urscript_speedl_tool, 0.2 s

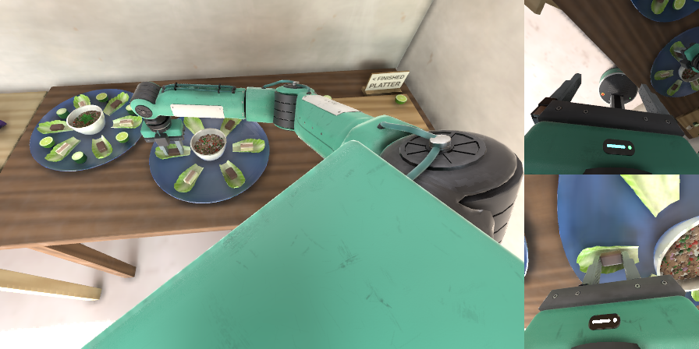R -291 619 479, -1 100 0, 100 1 8, 41. L -511 292 223, 0 100 0, 76 0 64, 110. Head -40 58. Camera 642, 0 85 53, 100 0 0

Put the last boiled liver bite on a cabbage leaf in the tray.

speedl(in_tool([0.002, -0.001, 0.000, 0.00, 0.00, 0.00]), a=5) # right
rq_move(130) # right
speedl(in_tool([0.000, 0.000, 0.000, 0.00, 0.00, 0.00]), a=5) # left
rq_move(0) # left
set_head([0.00, 0.00])
